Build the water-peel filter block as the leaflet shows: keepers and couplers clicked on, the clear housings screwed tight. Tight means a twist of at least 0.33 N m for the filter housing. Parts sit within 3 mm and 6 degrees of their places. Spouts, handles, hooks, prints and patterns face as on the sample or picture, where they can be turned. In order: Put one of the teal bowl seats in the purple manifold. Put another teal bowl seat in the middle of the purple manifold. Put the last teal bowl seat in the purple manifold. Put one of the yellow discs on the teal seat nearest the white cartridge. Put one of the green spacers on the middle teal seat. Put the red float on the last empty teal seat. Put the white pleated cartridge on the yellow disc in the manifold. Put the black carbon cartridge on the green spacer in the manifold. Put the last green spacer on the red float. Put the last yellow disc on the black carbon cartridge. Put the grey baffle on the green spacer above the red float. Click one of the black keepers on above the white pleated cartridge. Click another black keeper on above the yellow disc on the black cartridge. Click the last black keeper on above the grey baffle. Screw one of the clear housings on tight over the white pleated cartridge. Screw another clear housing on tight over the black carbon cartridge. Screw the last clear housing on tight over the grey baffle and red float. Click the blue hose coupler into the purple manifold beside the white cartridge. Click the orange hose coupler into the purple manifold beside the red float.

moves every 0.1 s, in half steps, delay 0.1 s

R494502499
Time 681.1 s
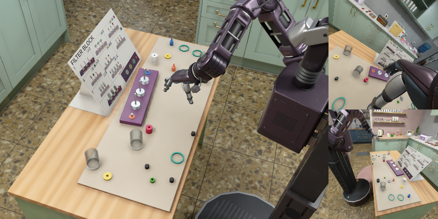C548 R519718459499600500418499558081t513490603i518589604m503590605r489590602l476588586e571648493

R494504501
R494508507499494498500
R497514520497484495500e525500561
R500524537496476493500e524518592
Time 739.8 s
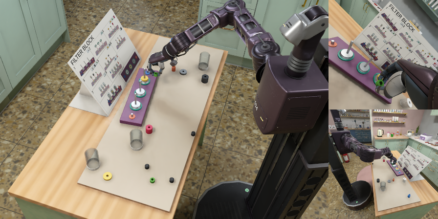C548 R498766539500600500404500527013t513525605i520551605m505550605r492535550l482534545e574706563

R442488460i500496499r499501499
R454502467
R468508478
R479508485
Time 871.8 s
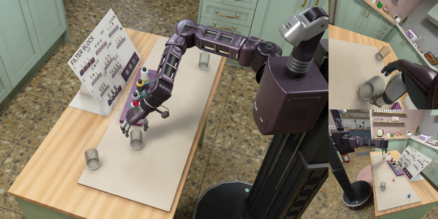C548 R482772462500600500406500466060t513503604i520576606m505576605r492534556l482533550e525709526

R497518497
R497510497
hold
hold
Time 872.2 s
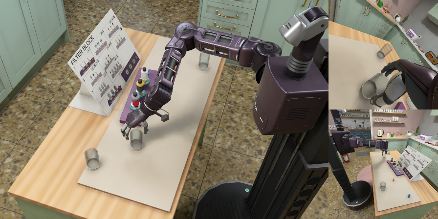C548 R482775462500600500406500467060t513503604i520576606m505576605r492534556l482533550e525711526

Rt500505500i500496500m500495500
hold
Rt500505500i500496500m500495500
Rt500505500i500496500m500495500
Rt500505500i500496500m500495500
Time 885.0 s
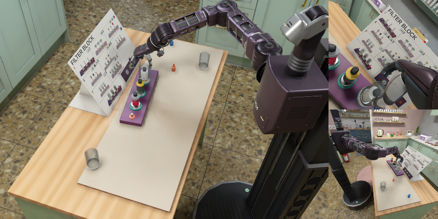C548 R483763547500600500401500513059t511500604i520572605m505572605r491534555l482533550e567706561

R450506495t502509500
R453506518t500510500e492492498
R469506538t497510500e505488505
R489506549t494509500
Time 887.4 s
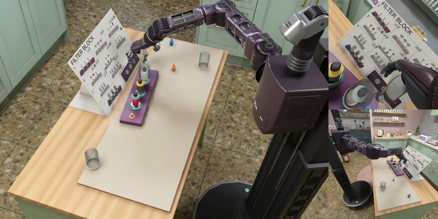C548 R482764556500600500401500513046t508513604i520572605m505572605r491534555l482533550e565705560

R512506449t502490500
R490506446t505494500
R469504456t506498501
R455504471t507502501
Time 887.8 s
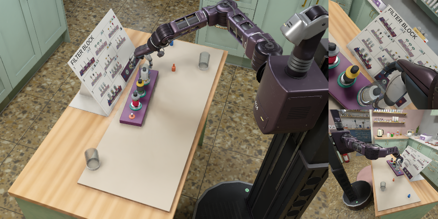C548 R484764547500600500401500513060t507500604i520572605m505572605r491534555l482533550e567705561

R450506493t506505501
R451506515t504508501
R464506533t501510501
R483506547t495512500
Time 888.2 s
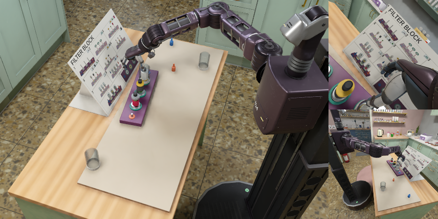C548 R474764546500600499401501513061t521498604i520572605m505572605r491534555l482533550e558706557

R507506551t493509500
R527506543t491504500
R542506524t491499500
R549506503t491494500
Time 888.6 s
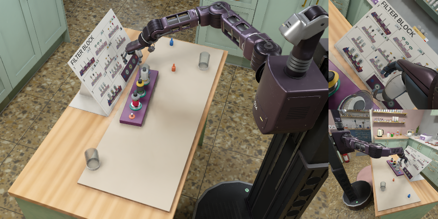C548 R476764556500600500401500513043t516516604i520572605m505572605r491534555l482533550e560706558

R546506480t494489500
R536504461t499488500
R516504450t503488500
R494504445t506491501
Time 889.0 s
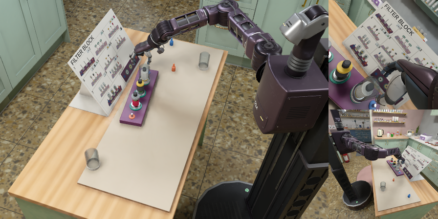C548 R485764552500600500401500513052t504508603i520572605m505572605r491534555l482533550e568706561

R472506452t508495501
R456506467t508500501e484496496
R455506479t507504501e486492497
R463504483t504507501
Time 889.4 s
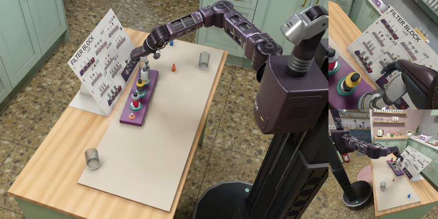C548 R479764544500600500401500513062t513498604i520572605m505572605r491534555l482533550e562706559

R495504487500496500500t501507500
R539502493500488500500t499505500
R559502510500484500500t497502500
R552502534500482500500
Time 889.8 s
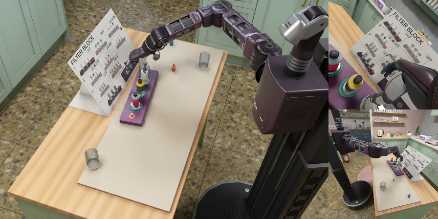C548 R481765543500600500400500507054t515506604i520572605m505572605r491534555l482533550e562705559

R530512538500480500500
R510530521500480500500
R500532502500486498500
R497520495
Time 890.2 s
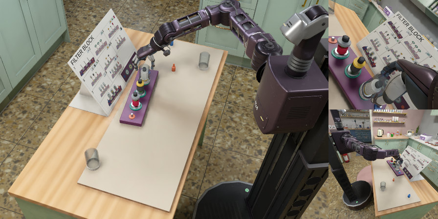C548 R487768550500600500400500493054t513506605i520572605m505572605r491534555l482533550e570705562

R499506494500498500500
R499502494
hold
hold
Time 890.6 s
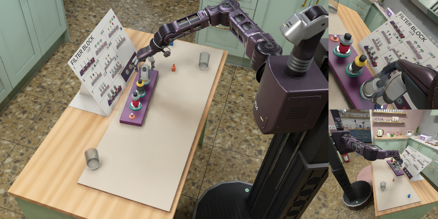C548 R487769550499600500400499492054t513506605i520572605m505572605r491534555l482533550e570706562

R499516494t500505500i500494500m500494500
R500526492t500511500i500488500m500488500
R500526492t500511500i500488500m500488500
R499520494500504498500t500499500i499500500m500499500
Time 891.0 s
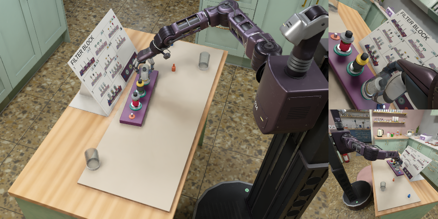C548 R487772549499600500400499492044t512509605i521566605m505566606r491534555l482533550e569706562

R501520494499524496500t502517498i498494499m500494498r500500499l500500499
R501518496499548496500t504535491i498485497m499486495r500500498l500500498
R501518496499560498500t505546482i498478494m499479492r500500498l501500498
R499516496500564500500r500500498l501500498
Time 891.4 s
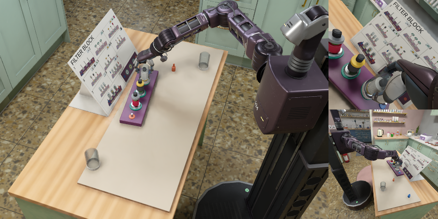C548 R487772550500600500401500515042t513510605i520565605m505564605r491535553l482533549e568706561

R499516494500564500500t504546481i498476493m500479492r500500498l501501498
R499514494499564498500r500500498
R497514495499562498500r500500498l500500498
R497514495500562500500m499478492l500500498
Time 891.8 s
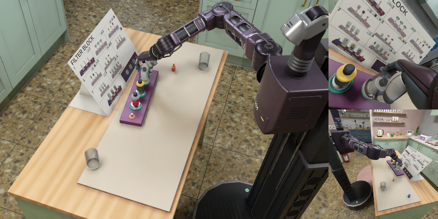C548 R487772550500600500418500558041t513511604i521565605m505564605r491536551l482534547e563707560

R499514496500564500500t505545483i497477494m499479493r500501498e485498494
R497514495500560498500t505543484i497478494m499480493l500500498
R497514495500538498500t504541485i498479495m500481494r500501498
Rl500501498
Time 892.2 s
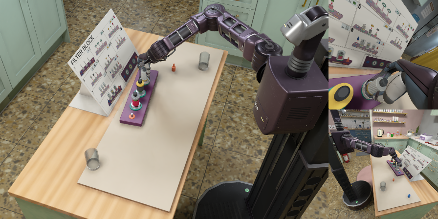C548 R487772550500600500450500586041t512511604i520565605m504564605r491537549l482534545e555708555

Rt505540486
Ri497480495m500481494r500499499
Rt503531492i497485497m500486496
R497512495t501511499i499495499m500495499r500499500
Rt500499500i501501500m500501500r500501500
R497510495t500497500i501503500m500503500
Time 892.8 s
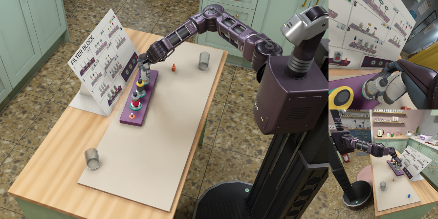C548 R487772550499600500452500588043t512510604i520565605m505565605r492537548l482535543e554708555

R497508495t500496499i501505500m500505500
R497504495t501492499i500510500m500510500r500499502l500499501
R497502495500496500500t501495500i499506500m500507500r500498505l500498504
R497496495500468500500t501499500i499502500m500502500r500496508l500499503
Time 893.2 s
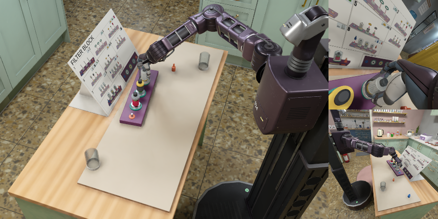C548 R487772550500600500452500587056t512504604i521573605m505573605r492537548l482534543e553708555

R497490495500438500500t500502501r500497508
R499492498500426500500t500503500r500499504l500500501
R499498498500422500500r500500501l500500501
R497502495500422500500
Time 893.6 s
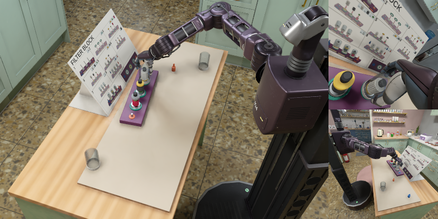C548 R487771549500600500419500559055t512505604i521573605m505573605r492534556l482533546e561707559

R497502495500422500500l501500501
R499504498498422500500l501500501
R499504496498428500500l500500501
R497502495500456502500l500500501
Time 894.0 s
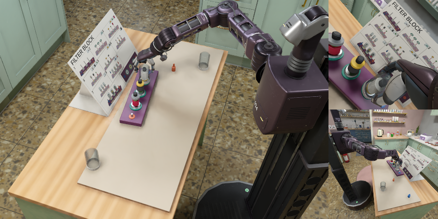C548 R487771549501600499400501505055t512506604i521573605m505573605r492534556l482533548e569706562

R497502495502484500500l500500501
Rl500500501
Rl500500501
Rl500500501
hold
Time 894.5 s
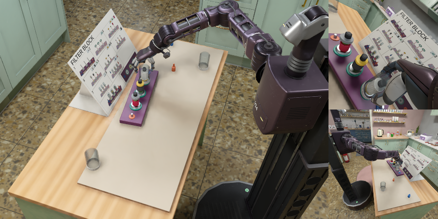C548 R487770550500600500400500492055t512506604i521573605m505573605r492534556l482533549e569706562

R499508494t500513500i499488500m500488500
R499512494l501500501
R499518494i500489500m500489500
R499520494t501512499i500498500m500498499r500500499l501500500
R499522494499510498500t503530493i499490498m500491496r500500497l500500498
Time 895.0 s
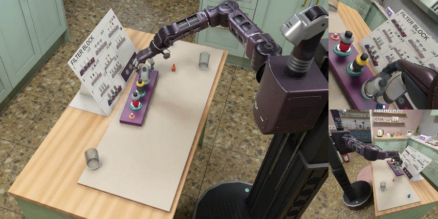C548 R487771549500600500400500492044t512509604i520566606m505566606r492534556l482533550e569707562

R501520496499530498500t505545483i498482495m500483493
R499518496500546498500t505545483i498481496m500482494r500500498l500500498
R499518496500552498500t505546481i498478494m500479493r500500498l501500498
R497518495500542500500r500500498
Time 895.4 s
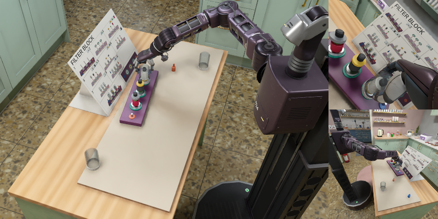C548 R487772550500600500401500511041t512511604i520565605m505565604r492535553l482533548e568707561

R497516495500522500500m499479493r500500498l501500498
Rt508546480r500500498l500500498
hold
hold
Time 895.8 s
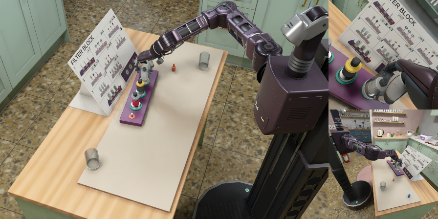C548 R487772549500600500405500530041t510512604i521565605m505565604r492535551l483533546e567707561

R497516497500522498500t509545481r500500498l500500498
R497516497500546498500
R497516497500556500500e498496501
R497516497500554500500r500501498l500501499
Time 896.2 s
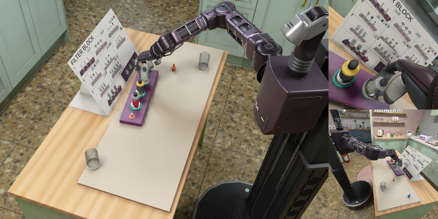C548 R487772549500600500410500545041t510512604i521565605m505565604r492535550l482533544e565708560

R499516498500536500500
R499516498t512545482i496480495
hold
Rt514544483m499480494l500501500
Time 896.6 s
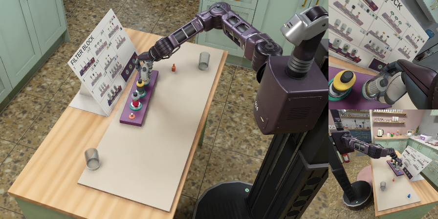C548 R487772549499600500424500565041t507512604i521564605m506566604r492537549l482534543e560707558

R499516498500506498500
R499516498500518498500t514543483i497481495
R499516498500532500500
R499516498500540500500
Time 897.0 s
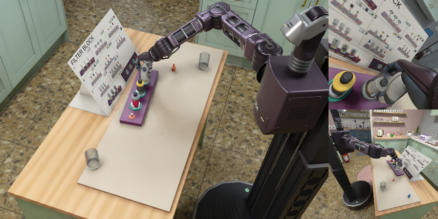C548 R487772549500600500427500568041t508512604i521565605m506566605r492537548l482535543e559707558

R499516498500538498500t516544482i497480495
R499516498500526498500
Rt519543483
Ri496482495
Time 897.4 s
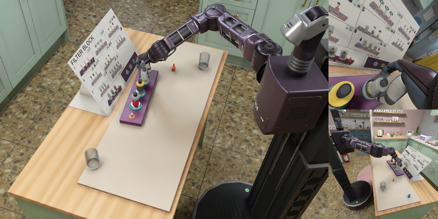C548 R487772549500600500443500582040t505512604i522564605m507566605r492537549l482535543e555708556

Rt521542484i496482496m497480494
Rt514533491i497486497m498485496
R500514498t499512498i499496499m499495499r499500500
Rt492499499i500501500m501501500r500500501
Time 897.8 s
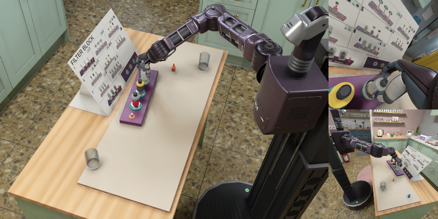C548 R487772549499600500444500583041t514511604i522564605m506566605r492537548l482535543e555708556

R500512498t493497499i500504500m501503500r500500501
R500508498t494496499i500505500m501505500r501500500
R500506498t500488499i499514500m500513500r500499502l500498502
R499500498t504491500i498510500m499510500r500497504l501498503
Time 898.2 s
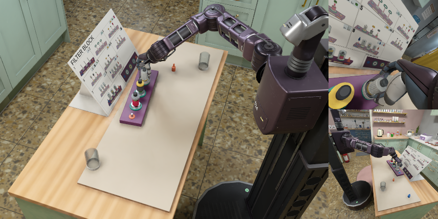C548 R487772550500600500445500584048t507508604i522567605m507569605r492538549l482535543e555708555

R499484498t505496501i498505500m498503500r500498505l500499505
R499466498t504502501r500497505l500499503
R498452501
R497450512r500500501l500500501
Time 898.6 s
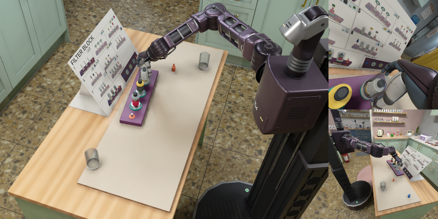C548 R487768550500600500446500584063t511501604i520576605m505577605r492535554l482533547e556707556

R497462530500496500500t501501500r500500501l500500501
R501480549500494500500
R506494573500492500500l501500502
R514502591500490500500
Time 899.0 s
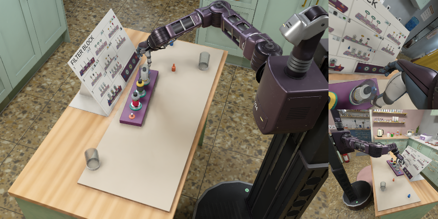C548 R488760556500600500444500583061t512503604i520576605m505576605r492534555l482533549e560705558

R528508599500488500500
R543512600500486500500
R557512591500486500500
R572512580502486500500
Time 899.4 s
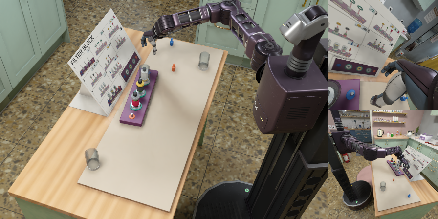C548 R494761577500600499437501577061t513503604i520576605m505576605r492534556l483533550e573705563

R588512561502486500500e610500511
R597512543500488500500e614504504
R605514524499488498500e618504496
R609514507499488498500
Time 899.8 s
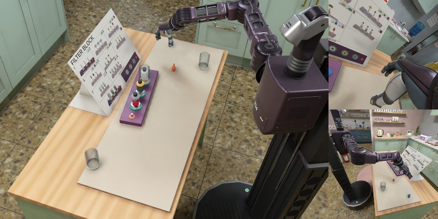C548 R512763593499600500429500571061t513503604i520576605m505576605r492534556l483533550e592705565

R611514489500488500500
R610512476500488500500e622494469
R605512465499488498500e613494463
R596512457499490498500e603492456
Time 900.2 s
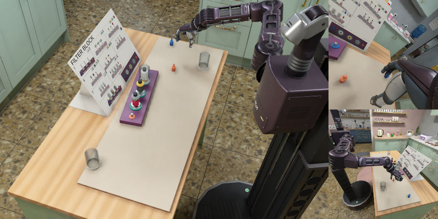C548 R536765593499600501423499564061t513503604i520576605m505576605r492534556l483533550e616704562

R578512456499492498500e584488458
R561510459497492497500e569486460
R540510468497494497500e546482472
R521508478499496498500e524478483
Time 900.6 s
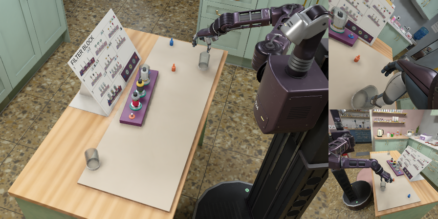C548 R555766585499600500419499559061t513503604i520576605m505576605r492534556l483533550e634703553

R507506485
hold
hold
hold
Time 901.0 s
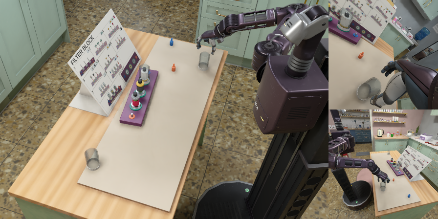C548 R558766583500600500418500558061t513503604i520576605m505576605r492534556l483533550e637701552

hold
R496518493
R496530491
R494538490
R494538492
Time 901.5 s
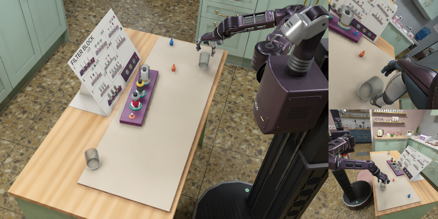C548 R558770583500600500418500558061t513503604i520576605m505576605r492534556l483533550e636702552

R496532493
R498524491
hold
R496506491
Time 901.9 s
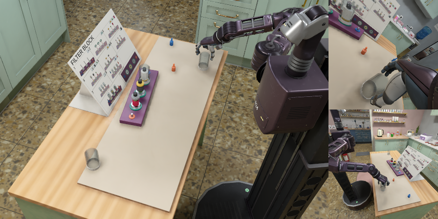C548 R558776583500600500418500558061t513503604i520576605m505576605r492534556l483533550e635706552

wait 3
Rt500506500i500494500m500495500
hold
Ri500494500m500495500
Rt500505500i500494500m500495500
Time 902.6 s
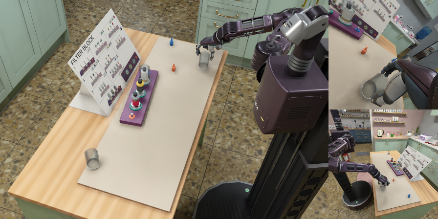C548 R558775583500600500418500558053t513507604i520572605m505572605r492534556l483533550e635706552

Rt500505500i500494500m500495500
Ri500495500m500495500
Rt500499500i499500500m500495500
Rt500502500i500499500m500499500
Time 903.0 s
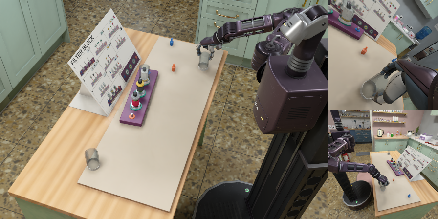C548 R558775583500600500418500558045t512509604i520567605m505567605r492534556l483533550e635706552

Rt501507500i500497500m500498500r500500499l500500499
Rt501513499i500495500m500497499r500500497l500500498
Rt501514499i499494500m500495499
R492496490t501514498i499493499m500494498l500500498
R487484485498496500500i499492499r500500498l500500498
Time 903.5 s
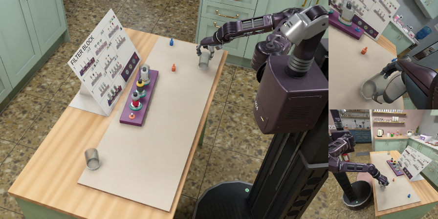C548 R558775583500600500418500558044t513511605i520567605m505567605r492534554l482533548e635706552

R473472475498490500500r500500498e497478503
R457466465500486498500m500494499r500500498l501500498
R437464451500480498500
R423464441498476500500r500500498l500501498
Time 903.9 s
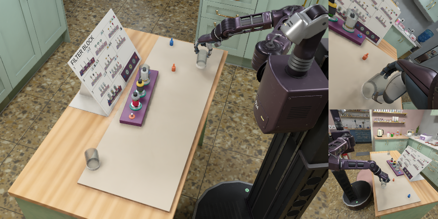C548 R553769580500600500415500553043t513511604i520567605m505566605r492533551l482533546e633703554

R414462437498472500500
R414462435500472500500e454490520
R415462433500472498500t500513499r499501498l500501498e455500518
R413462433500472500500
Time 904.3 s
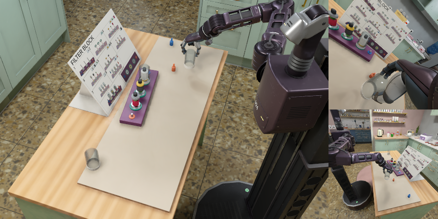C548 R537761568500600500407500536043t513511604i520567605m505566605r492533550l482534545e621700560

R412462435500472500500
R414460437500472500500
R414460435500470500500r500501499
R412462437500470500500
